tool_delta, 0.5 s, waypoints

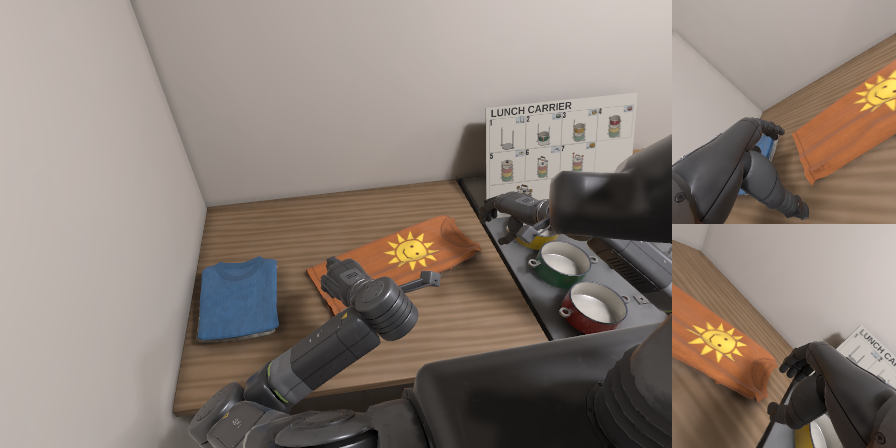R 338 643 633, -12 96 24, -43 -27 86, 47, tips 15 16 124, 21 77 125, 4 77 125, -12 78 121, -27 79 109. L -3 642 462, -12 96 24, 44 27 -86, 96, tips 15 12 123, 24 -106 124, 6 -106 125, -10 -40 67, -22 -39 60. Base. Camera 764, -3 69 72, 100 4 0

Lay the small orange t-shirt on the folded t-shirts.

R500500500500500500549t500472499i502526500m503529500r503461449l506459454 Lt500500500i500500500m500500500r500500499l500500499 B500500500
